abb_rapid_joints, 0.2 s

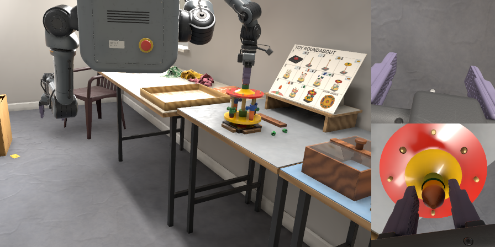R joints 134 -2 107 140 47 18 53, 216 -484 1022, 0 0 -100, -98 17 0, 41. L joints 7 4 23 93 4 -87 -28, 479 454 754, 21 11 -97, 1 -99 -11, 94. Torso joints 409. Base. Camera -1202 -105 1300, 94 -8 -32, -7 -100 4
T_ROB_R: MoveAbsJ [133.6,-2.4,107.4,139.7,47.3,17.6,52.9], vmax, fine, tool0;
T_ROB_R: g_MoveTo 41.0;
T_ROB_L: MoveAbsJ [6.6,3.7,23.4,93.3,4.3,-86.9,-28.0], vmax, fine, tool0;
T_ROB_L: g_MoveTo 94.0;
Set_torso [409.2];
Set_base [0.0,0.0,0.0];

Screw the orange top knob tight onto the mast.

T_ROB_R: MoveAbsJ [132.5,-2.8,106.7,139.6,48.7,17.6,26.1], vmax, fine, tool0;
T_ROB_L: MoveAbsJ [6.6,3.7,23.5,93.3,4.3,-87.0,-28.0], vmax, fine, tool0;
Set_base [0.1,0.0,0.0];
